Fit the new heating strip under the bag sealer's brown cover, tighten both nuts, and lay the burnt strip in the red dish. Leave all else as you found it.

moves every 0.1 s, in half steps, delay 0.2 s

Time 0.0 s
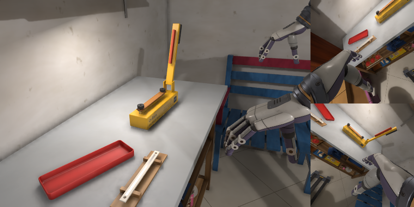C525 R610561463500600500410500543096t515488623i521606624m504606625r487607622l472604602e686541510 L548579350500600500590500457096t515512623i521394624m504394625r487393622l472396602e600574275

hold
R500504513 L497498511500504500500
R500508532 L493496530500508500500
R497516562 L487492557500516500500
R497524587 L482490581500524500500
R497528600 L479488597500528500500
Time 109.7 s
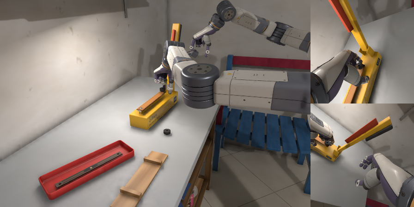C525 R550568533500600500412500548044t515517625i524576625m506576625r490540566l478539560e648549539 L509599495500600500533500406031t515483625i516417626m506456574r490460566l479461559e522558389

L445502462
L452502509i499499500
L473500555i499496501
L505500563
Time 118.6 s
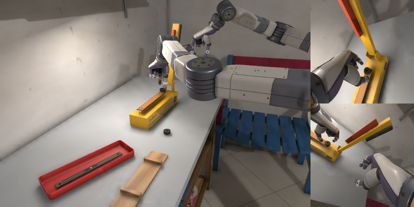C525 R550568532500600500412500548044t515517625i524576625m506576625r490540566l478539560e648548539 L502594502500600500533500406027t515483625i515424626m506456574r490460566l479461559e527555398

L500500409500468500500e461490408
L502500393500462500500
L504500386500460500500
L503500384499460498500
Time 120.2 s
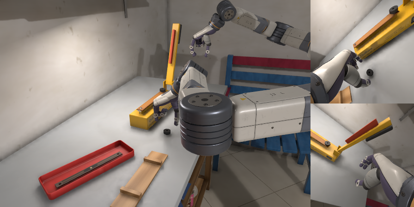C525 R550568532500600500412500548044t515517625i524576625m506576625r490540566l478539560e648548539 L503611442500600500588500452044t515494625i515413626m506456574r490460566l479461559e517559346

hold
hold
L500500500
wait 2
L502506499t500495500i500501500
L502510499
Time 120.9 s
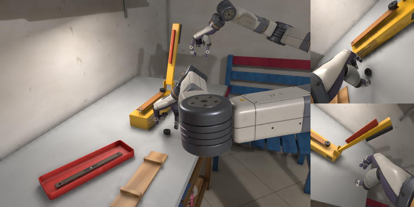C525 R550568532500600500412500548044t515517625i524576625m506576625r490540566l478539560e648548539 L503613442500600500588500452044t515494625i515413626m506456574r490460566l479461559e517560346

L502518499
L501522497500498500500t500497500i500502500
L501526497t500497500
L502522499
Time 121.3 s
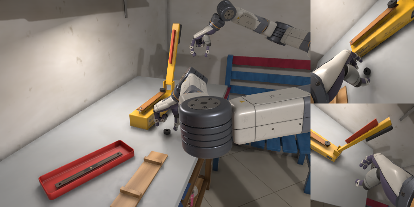C525 R550568532500600500412500548044t515517625i524576625m506576625r490540566l478539560e648548539 L504616442500600500588500452039t515489625i515414626m506456574r490460566l479461559e518561346

L500518500t500497500i500502500
L500514500t500497500
Lt500497500
Lt500497500i500502500
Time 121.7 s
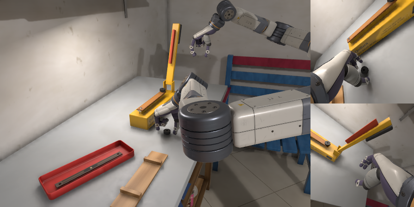C525 R550568532500600500412500548044t515517625i524576625m506576625r490540566l478539560e648548539 L504620441500600500588500453034t515486625i515416626m506456574r490460566l479461559e518563346

Lt500497500
Lt500497500i500503500
Lt500496500
Li500504500
Lt500496500i500505500
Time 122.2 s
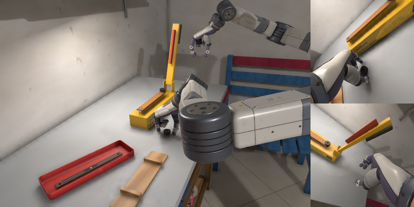C525 R550568532500600500412500548044t515517625i524576625m506576625r490540566l478539560e648548539 L504620441500600500588500453028t515481625i515419626m506456574r490460566l479461559e518563346

Lt500496500i500506500
Lt500496500i500507500
Lt500496500i500508500
Lt500496500i500508500
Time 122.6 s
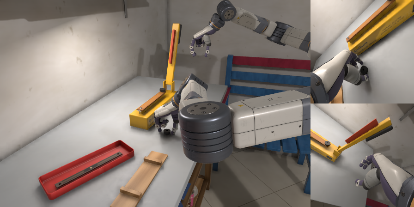C525 R550568532500600500412500548044t515517625i524576625m506576625r490540566l478539560e648548539 L504620441500600500588500453021t515477625i515425626m506456574r490460566l479461559e518563346

Lt500495500i500508500
Lt500495500i500508500
Lt500495499i501508499
hold
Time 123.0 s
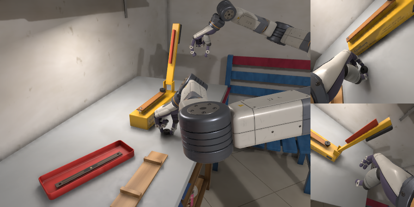C525 R550568532500600500412500548044t515517625i524576625m506576625r490540566l478539560e648548539 L504620441500600500588500453012t515473625i515434626m506456574r490460566l479461559e518563346

Lt501490497i502510496m500500498r500500498l500500499
Lt502485496i502515495m500500497r500500497l501500497
Lt502484495
Lm500500497r500500497
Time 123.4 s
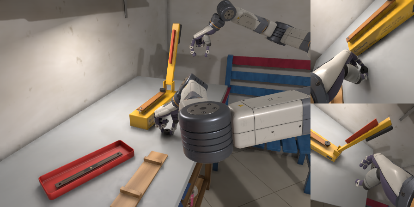C525 R550568532500600500412500548044t515517625i524576625m506576625r490540566l478539560e648548539 L504620441500600500588500453011t515472624i516436625m506456573r490460565l479461558e518563346

L500488500m500500497r500500497l501500498
L500468500m500500497l500500498
L498438501t502486496m500500497r500500497l500500498
L498410501m500500497r500500497l500500498e496452502
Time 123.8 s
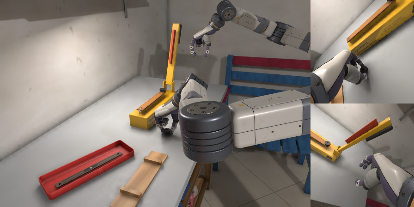C525 R550568532500600500412500548044t515517625i524576625m506576625r490540566l478539560e648548539 L504618441500600500588500453010t515471624i515436626m507456569r490460561l479461555e518562346

L487396510
L468398522i502515495m500500497r500499497l500499498
L445422540499498498500
L421452555499494498500
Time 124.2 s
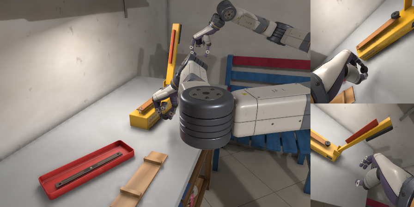C525 R550568532500600500412500548044t515517625i524576625m506576625r490540566l478539560e648549539 L501599443500600500588500453010t515471624i515436626m507456566r490460558l479461553e517554348

L411482562500492500500m500499498r500499499l500499499
L412498559e500494567
L431510547501496502500
L454520530r499499499l500499499
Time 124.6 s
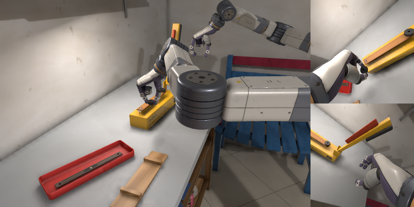C525 R550568532500600500412500548044t515517625i524576625m506576625r490540566l478539560e648549539 L485593454501600500590499456011t515472624i515436625m507455563r490459557l478459552e516551360

L478524516
hold
hold
L500500500
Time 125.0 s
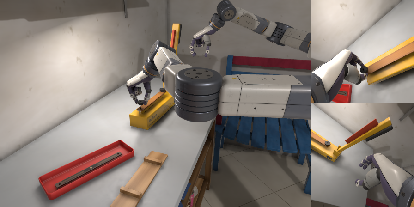C525 R550568532500600500412500548044t515517625i524576625m506576625r490540566l478539560e647549539 L479596458501600500590499457011t515472624i515436625m507455563r490458556l478458551e517552365

hold
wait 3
L499504498
L499508498
L499510498
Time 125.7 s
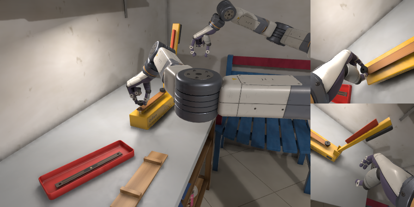C525 R550568532500600500412500548044t515517625i524576625m506576625r490540566l478539560e647549539 L479597459500600500590500457011t515472624i515436625m507455563r490458556l478458551e517553365

L498510501
L498510501
L500510500498504501500
L500506500498528501500
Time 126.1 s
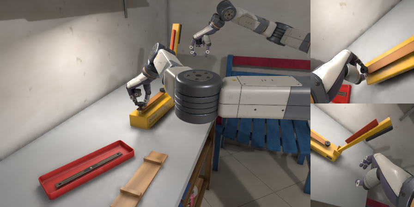C525 R550568532500600500412500548044t515517625i524576625m506576625r490540566l478539560e647549539 L479598458500600500590500457011t515472624i515436625m507455563r490458556l478458551e517554365

L500502500500556500500
L500502500502572499500
L500502500502576499500e500510470
L500502500500578500500
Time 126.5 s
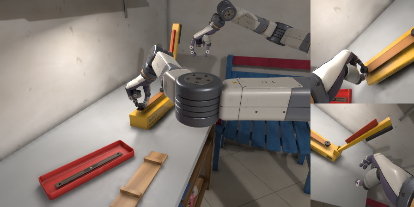C525 R550568532500600500412500548044t515517625i524576625m506576625r490540566l478539560e648549539 L479599458500600499577500437011t516472624i515436625m507455563r490458556l478458551e516556361

L500500500500574500500
L500498500500548500500
L500494500t500485496r500499500
hold
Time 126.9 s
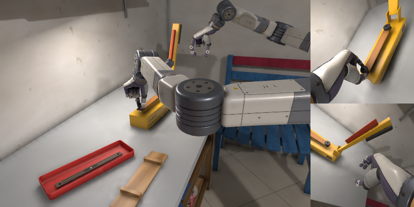C525 R550568532500600500412500548044t515517625i524576625m506576625r490540566l478539560e648548539 L479599458500600500538500407011t516472624i515436625m507455563r490458556l478458551e517558360

hold
hold
hold
hold
L502494499t500492498i501507498
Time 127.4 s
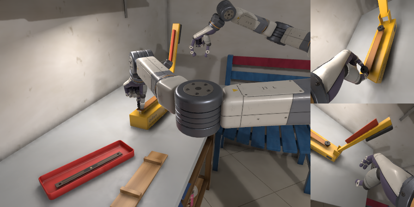C525 R550568532500600500412500548044t515517625i524576625m506576625r490540566l478539560e648548539 L479599458500600499534499406011t516472624i515436625m507455563r490457556l478458551e517558360

Lt500499500i500500501
L500492500t500502500i500498500
L500492500t500504500i500496500
L500494500t500511500i500490499m500500502r500501502l500501501
L498500496i500489500m500501507r500503503l501503503
L487504479t499507500i500493500m500502508r500502506l500501504
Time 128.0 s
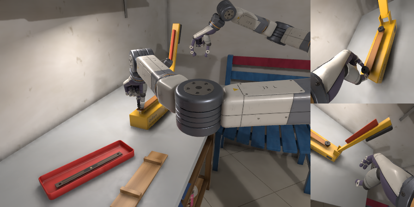C525 R550568532500600500412500548044t515517625i524576625m506576625r490540566l478539560e648548539 L479598458500600500534500406018t516476624i515431626m507455563r490458556l478458551e517557360

L478508464t499502500m500501507r500501504l501501503
L496506471m499500505r500500503l501500506
L525504492r500500502
L544502505r500500502
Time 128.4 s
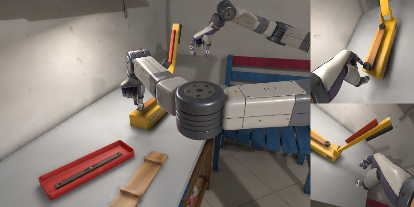C525 R550568532500600500412500548044t515517625i524576625m506576625r490540566l478539560e648548539 L476598453500600500534500406028t515483624i515424626m507457572r490460562l479460555e517558356

L543502504m500500501r500500502
L539502490i502506500r500500502e502494473
L530502474i502509500r500500502
L512500462i502511499r500500502
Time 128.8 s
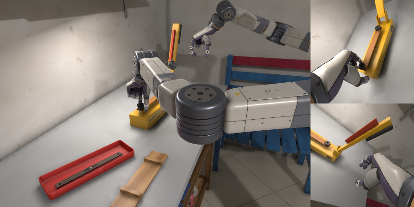C525 R550568533500600500412500548044t515517625i524576625m506576625r490540566l478539560e648548539 L484599454500600500534500406031t515483624i514416626m506456574r490460564l479461559e517558353

L490500456i501512499
L463502455i499509499
L446502464
L455502511i499498500
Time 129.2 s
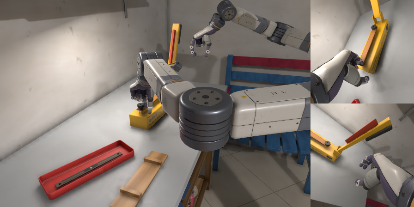C525 R550568532500600500412500548044t515517625i524576625m506576625r490540566l478539560e648549539 L483598447500600500534500406026t515483624i516428625m506457574r490460566l479460559e517558346

L474500557i499496501
L502500562i499495501
L522500536i500497500
L537500515
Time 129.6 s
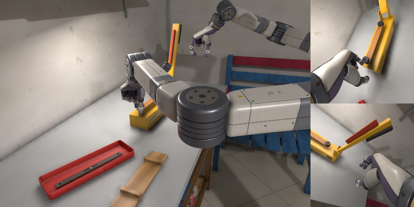C525 R550568532500600500412500548044t515517625i524576625m506576625r490540566l478539560e648549539 L477599452500600499534499406026t515483624i514426625m506457574r490460566l479460559e517558355

L543500504i501500500e501496487
L542500491i502505500e501492476
L533500475i502509500
L512502462i502511500
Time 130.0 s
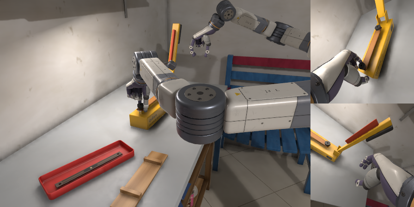C525 R550568532500600500412500548044t515517625i524576625m506576625r490540566l478539560e648548539 L484599454500600500534500406032t515483624i514415626m506457574r490460566l479460559e517557353

L490502456i501512499
L464502452i500511499
L446502460
L453502507i499499500
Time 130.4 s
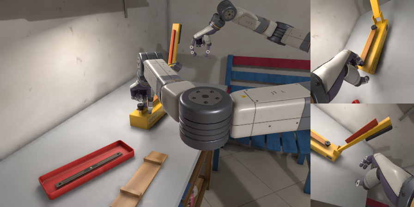C525 R550568532500600500412500548044t515517625i524576625m506576625r490540566l478539560e648548539 L483599447500600500534500406026t515483624i516428625m506457574r490460566l479460559e517558347

L474500557i499496500
L503500564i499495501
L523500538
L538500512i500496501
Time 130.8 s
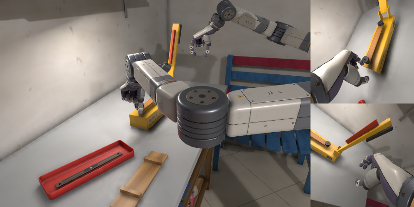C525 R550568532500600500412500548044t515517625i524576625m506576625r490540566l478539560e648548539 L477599452500600499534499406026t515483624i515427625m506457574r490460566l479460559e517558355

L545500503i501500500e500492489
L541500489i502505500
L531500476i502509499
L512502462i501511499
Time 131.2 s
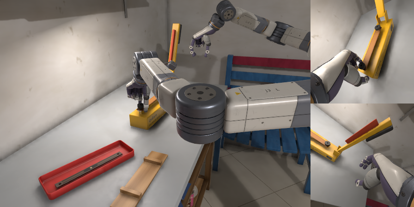C525 R550568532500600500412500548044t515517625i524576625m506576625r490540566l478539560e648548539 L484599454500600500534500406031t515483624i514416626m506457574r490460566l479460559e517557353

L492502456i500511499
L464502452i499510499
L443502459
L451502508i499499500
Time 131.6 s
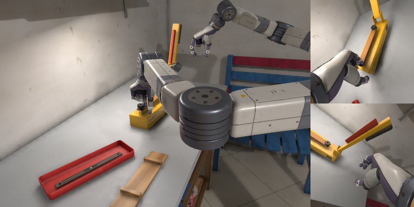C525 R550568532500600500412500548044t515517625i524576625m506576625r490540566l478539560e648548539 L483599447500600500534500406026t515483624i516427625m506457574r490460566l479460559e517558347

L473500555i499496501
L505500563i500496501
L524498536
L538500512i500498500
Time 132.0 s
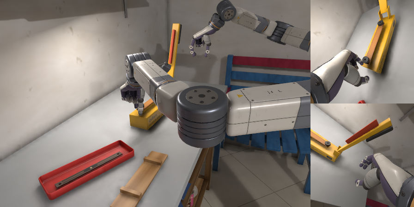C525 R550568532500600500412500548044t515517625i524576625m506576625r490540566l478539560e648548539 L477599452500600499534499406026t515483624i514426625m506457574r490460566l479460559e517558355

L542500502i501501500e500492485
L541500489i502506500
L533500475i503510500
L512500462i502511499
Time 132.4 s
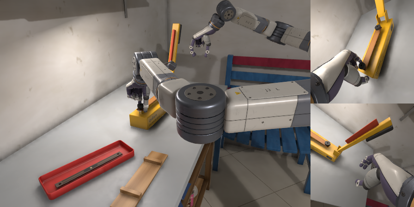C525 R550568532500600500412500548044t515517625i524576625m506576625r490540566l478539560e648548539 L484599454500600500534500406032t515483624i514416626m506457574r490460566l479460559e517557353

L492502456i501512499
L464502452i499510499
L446502460i499505499
L453502507i499498500
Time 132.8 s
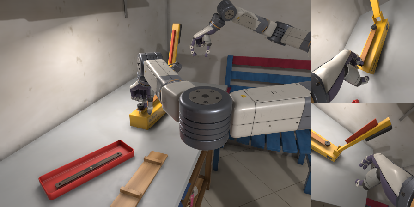C525 R550568532500600500412500548044t515517625i524576625m506576625r490540566l478539560e648548539 L483599447500600500534500406026t515483624i517428625m506457574r490460566l479460559e517558347

L474500557i499495501
L503500564i499495501
L525500537
L538500512i500497500e500496496
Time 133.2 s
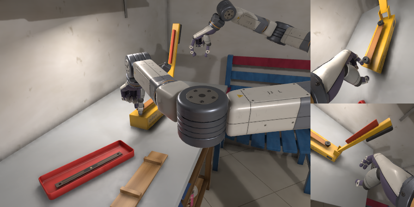C525 R550568532500600500412500548044t515517625i524576625m506576625r490540566l478539560e648548539 L477599452500600499534499406026t515483624i515426625m506457574r490460566l479460559e517558355

L544500501e500494485
L540500487e501494476
L533502475i502509500
L512500462i502511500
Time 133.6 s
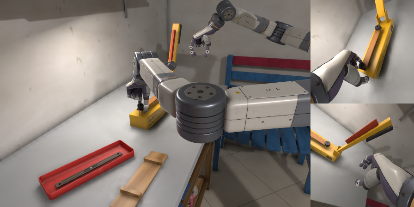C525 R550568532500600500412500548044t515517625i524576625m506576625r490540566l478539560e648548539 L484599454500600500534500406031t515483624i514416625m506457574r490460566l479460559e517557353

L492502456i501512499
L464502452i499511499
L444502461i499506499
L446504506i499499500
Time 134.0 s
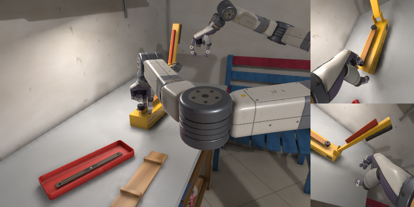C525 R550568532500600500412500548044t515517625i524576625m506576625r490540566l478539560e648548539 L483599447500600500534500406026t515483624i516428625m506457574r490460566l479460559e517557347

L461500556i499496501
L496500578i499495501
L521498569e497490555
L525500539
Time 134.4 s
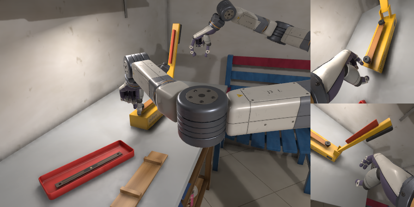C525 R550568532500600500412500548044t515517625i524576625m506576625r490540566l478539560e648548539 L476599453501600500534499406027t515483624i515425626m506457574r490460566l479460559e517558356

hold
hold
hold
hold
